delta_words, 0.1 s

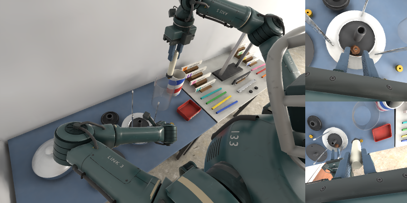R 126 345 526, 0 100 0, 83 0 55, 25. L 40 649 349, -34 81 48, 82 0 57, 28. Base. Camera 766, 9 77 63, 99 -11 0

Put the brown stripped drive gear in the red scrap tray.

R right 0 close 10 L left 10 down 4 away 14 tipaway 0
